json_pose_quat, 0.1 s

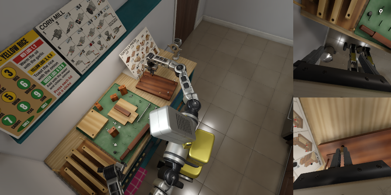R 494 -546 71, 1 -1 -100, -100 6 -1, 10. L 311 328 216, 0 0 -100, 0 -100 0, 110. Base. Camera 45 290 1279, 28 -41 -87, -91 -41 -9
{"right": {"position": [0.494, -0.546, 0.071], "rotation": [0.000, 0.686, -0.728, 0.006], "gripper": 0.010}, "left": {"position": [0.311, 0.328, 0.216], "rotation": [0.001, -1.000, 0.000, 0.002], "gripper": 0.110}, "base": [0.000, 0.000, 0.000]}

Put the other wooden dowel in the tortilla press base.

{"right": {"rotation": [0.000, 0.685, -0.728, 0.007], "gripper": 0.000}, "left": {"position": [0.310, 0.329, 0.216]}}
